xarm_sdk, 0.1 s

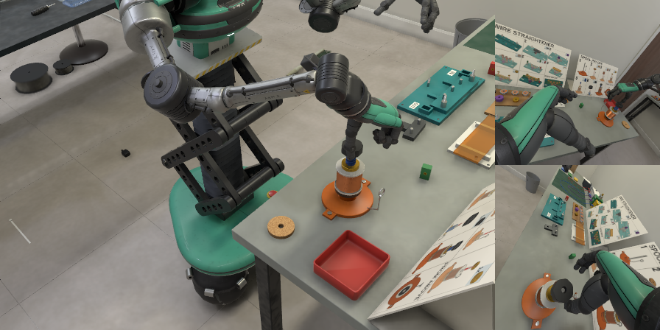R 620 -137 153, 0 0 -100, 35 94 0, 62, tips 13 4 124, 24 81 125, 7 82 125, -10 40 66, -21 39 59. L 465 203 246, 6 -87 -49, -100 -5 -4, 96, tips 15 12 123, 21 -106 124, 4 -106 125, -13 -107 122, -28 -104 102. Camera 996 -793 779, -55 49 -67, 71 70 -7
right.set_servo_cartesian([619.9, -137.4, 153.2, -180.0, -0.2, 159.7])
right.set_gripper_position(551)
right.move_thumb(13.3, 4.2, 124.1)
right.move_index(23.8, 81.4, 125.3)
right.move_middle(6.7, 81.6, 125.2)
right.move_ring(-9.7, 40.2, 65.7)
right.move_little(-21.5, 39.4, 58.8)
left.set_servo_cartesian([465.4, 202.5, 245.5, -175.1, -60.7, -91.4])
left.set_gripper_position(850)
left.move_thumb(15.0, 12.0, 123.1)
left.move_index(21.1, -105.6, 124.2)
left.move_middle(4.0, -106.2, 125.3)
left.move_ring(-12.6, -106.9, 121.5)
left.move_little(-28.1, -104.4, 102.2)

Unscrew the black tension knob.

right.set_servo_cartesian([621.4, -117.0, 153.8, -180.1, 0.0, 159.7])
right.set_gripper_position(466)
right.move_thumb(14.7, 14.5, 124.1)
right.move_index(23.8, 82.0, 125.3)
right.move_middle(6.7, 81.5, 125.2)
right.move_ring(-9.7, 40.1, 65.7)
right.move_little(-21.5, 39.3, 59.5)
left.set_servo_cartesian([465.3, 203.3, 245.4, -175.1, -60.7, -91.4])
